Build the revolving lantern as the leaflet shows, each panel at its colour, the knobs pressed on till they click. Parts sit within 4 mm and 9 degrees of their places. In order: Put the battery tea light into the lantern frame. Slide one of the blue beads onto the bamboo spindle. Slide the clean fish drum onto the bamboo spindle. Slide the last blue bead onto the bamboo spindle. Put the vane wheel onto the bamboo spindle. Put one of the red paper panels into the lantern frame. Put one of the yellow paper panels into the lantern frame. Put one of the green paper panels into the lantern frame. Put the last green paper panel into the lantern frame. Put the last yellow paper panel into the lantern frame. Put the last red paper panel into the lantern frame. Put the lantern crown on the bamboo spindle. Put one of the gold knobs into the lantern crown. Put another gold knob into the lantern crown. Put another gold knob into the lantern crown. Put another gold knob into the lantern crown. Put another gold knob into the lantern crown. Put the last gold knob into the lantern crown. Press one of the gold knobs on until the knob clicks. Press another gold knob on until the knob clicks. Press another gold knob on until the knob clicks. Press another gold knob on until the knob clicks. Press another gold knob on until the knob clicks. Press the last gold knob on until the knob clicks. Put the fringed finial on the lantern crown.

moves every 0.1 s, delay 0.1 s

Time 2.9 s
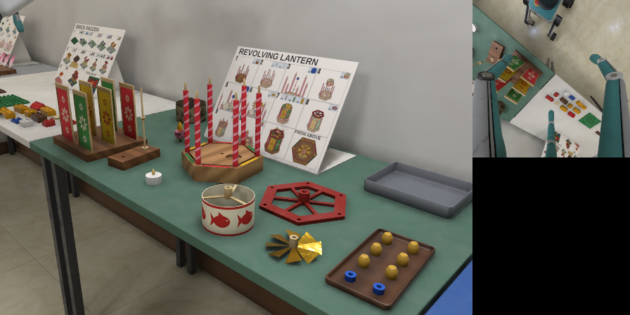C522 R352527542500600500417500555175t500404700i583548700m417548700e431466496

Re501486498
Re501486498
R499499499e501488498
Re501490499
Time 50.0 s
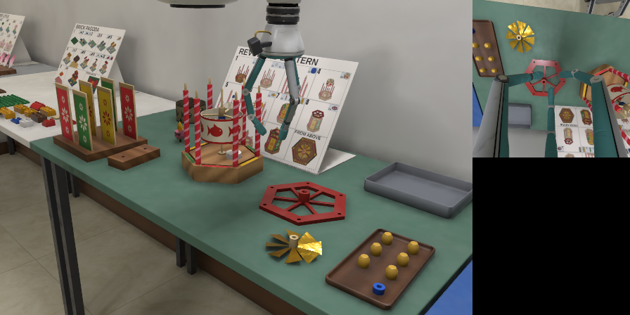C522 R521568461499600501464499593038t500475699i522513699m478512699e489493374

R529524442499511500500
R530524442499511499500
R530525442500511499500
R530525442500511499500
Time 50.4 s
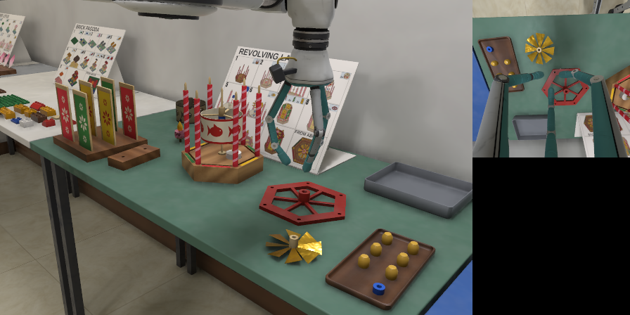C522 R532577440499600500478499598038t500475699i522513699m478512699e483494363

R529525443500511499500
R529524443499511499500
R529524443499511499500
R530525443499511500500
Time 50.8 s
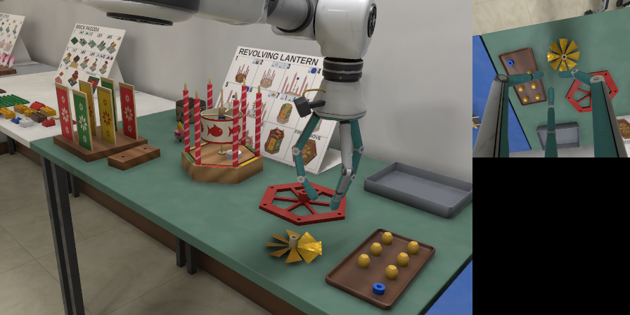C522 R542586421500600500490500600038t500475699i522513699m478512699e479495356

R529526443500510500500
R528526446500510499500
R525525451500509499500
R518521463499507499500
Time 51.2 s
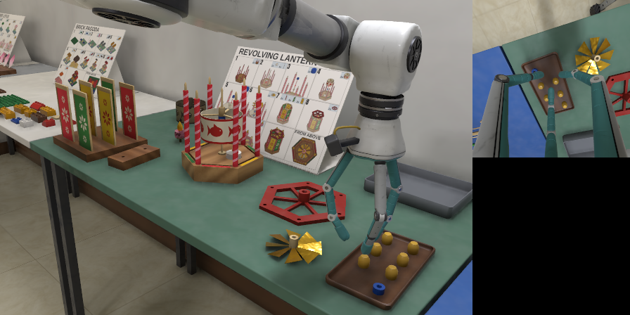C522 R551594404499600500501500600038t500475699i522513699m478512699e477495354

R512516475499505499500
R506508487
hold
hold
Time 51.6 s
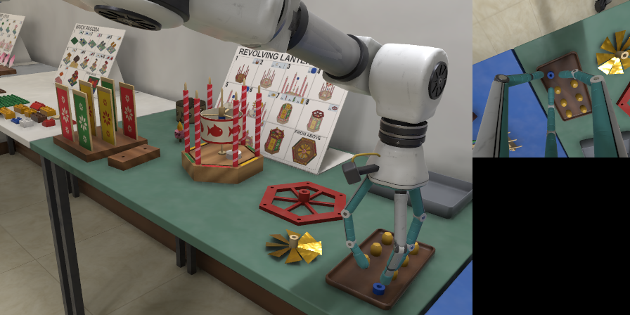C522 R557600394500600500508500600038t500475699i522513699m478512699e478495355

hold
hold
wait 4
R498508501t500504500i496497500m504498500
R498517501
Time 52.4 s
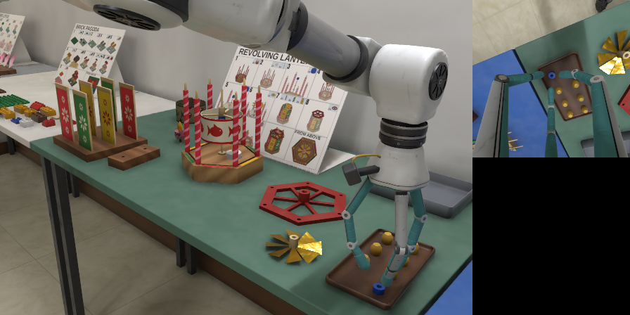C522 R557600394500600500508500600038t500475699i522513699m478512699e478495355

R498522501i496498500
R498519501t500501500i497499499m503499499
R498512501t500506499i492496498m508496498
Rt500499500i500499500m500500501
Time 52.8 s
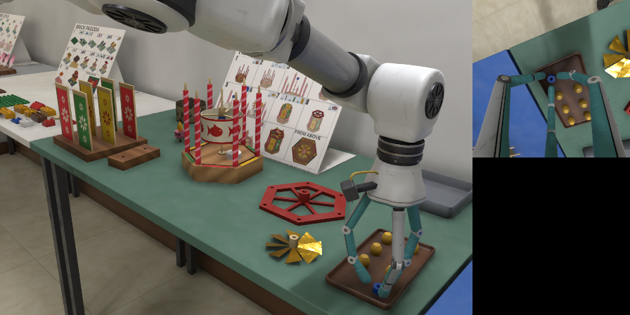C522 R557607394500600499508501600028t500479699i517510699m482510699e479496357

Rt500503499i496497499m504498499
Rt500499501i504502501m497501501
Rt500500501m498501501
hold
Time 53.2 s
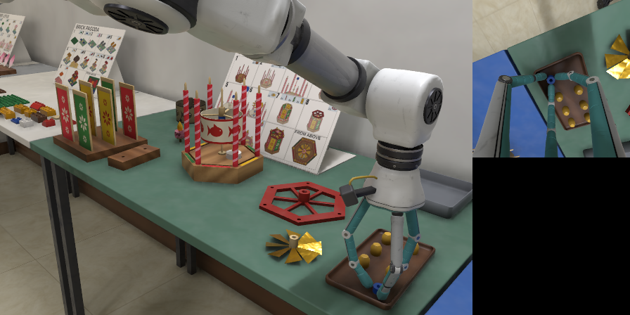C522 R557608394500600500508500600021t500482698i514508698m486508698e480496358

Rt500504501i497499501m503498501
Rt500505500
Rt500506500i496498500m505497500
Rt500503499i497498499m504498499
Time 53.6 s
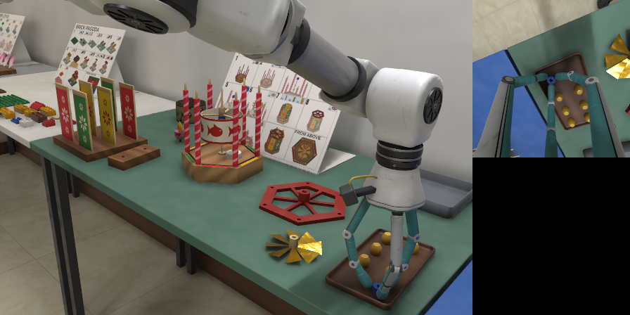C522 R557608394500600500508500600020t500484700i514508700m486508700e480496358

Rt500507498i493496497m508495497
Rt500506498
R498495500
R497489501
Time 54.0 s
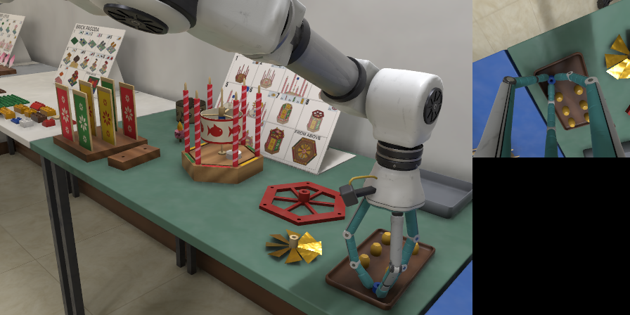C522 R557608394500600500508500600014t500487699i512507699m488507699e480496358

R495480507
R490473516
R485468530
R479466543
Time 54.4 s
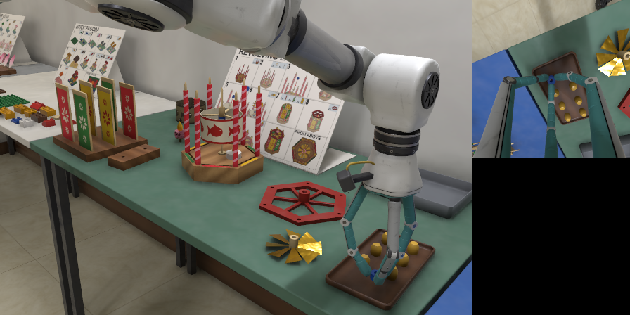C522 R555603397500600500508500600014t500487699i512507699m488507699e479495356

R475466552
R473467557
R471468560
R471469561
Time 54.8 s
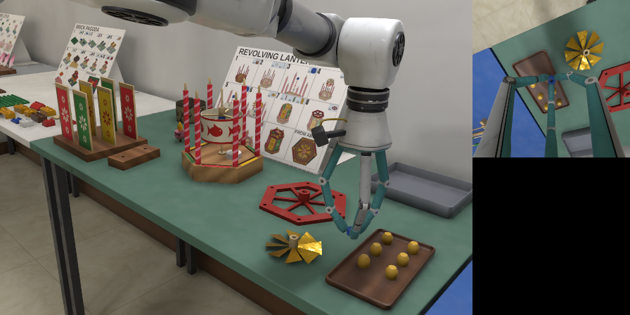C522 R548592414500600499508501600014t500487699i512507699m488507699e479494356

R471470561
R471471561
R471471561501501501500
R471471561
